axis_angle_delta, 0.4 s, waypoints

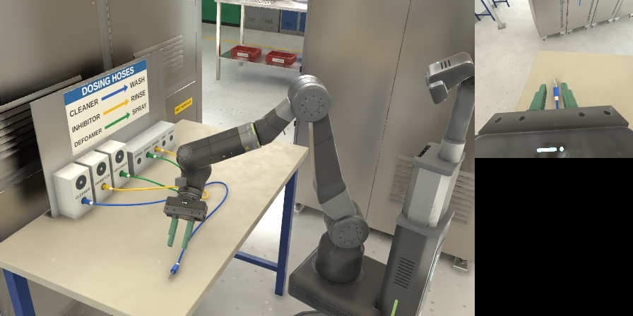R 352 428 901, -34 72 -61, 91 42 -1, 30. Base. Camera -345 1119 1693, 52 -71 -48, -79 -61 3

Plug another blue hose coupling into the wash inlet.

position: -0.4 1.4 -6.4; rotation: -0.16 0.08 -0.98 0.7
base: 0.0 0.0 0.0
